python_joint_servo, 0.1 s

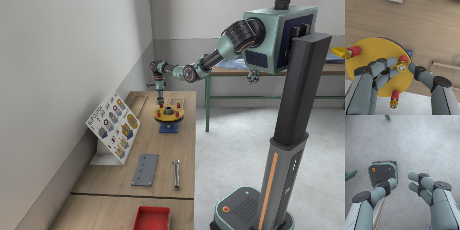R joints -8 28 121 29 -109 105, 363 -322 1040, 0 0 -100, 0 -100 0, 22, tips 0 -20 145, 12 19 146, -12 19 147. L joints 44 5 45 2 -93 142, 614 297 1001, -6 3 -100, 82 -57 -7, 19, tips 0 20 146, 12 -19 147, -12 -14 147. Torso joints 931. Base. Camera -561 1053 1699, 70 -51 -50, -60 -80 -4
right.servo_j([-0.141, 0.482, 2.114, 0.511, -1.907, 1.826])
right.gripper.move(0.022)
right.move_thumb(0.000, -0.020, 0.145)
right.move_index(0.012, 0.019, 0.146)
right.move_middle(-0.012, 0.019, 0.147)
left.servo_j([0.764, 0.093, 0.791, 0.029, -1.617, 2.471])
left.gripper.move(0.019)
left.move_thumb(0.000, 0.020, 0.146)
left.move_index(0.012, -0.019, 0.147)
left.move_middle(-0.012, -0.014, 0.147)
torso.move(0.931)
base.move(0.000, 0.000, 0.000)

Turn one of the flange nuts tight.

right.move_index(0.012, 0.018, 0.146)
left.servo_j([0.760, 0.093, 0.797, 0.030, -1.616, 2.475])
left.gripper.move(0.012)
left.move_thumb(0.000, 0.015, 0.145)
left.move_index(0.012, -0.014, 0.147)
left.move_middle(-0.012, -0.013, 0.146)
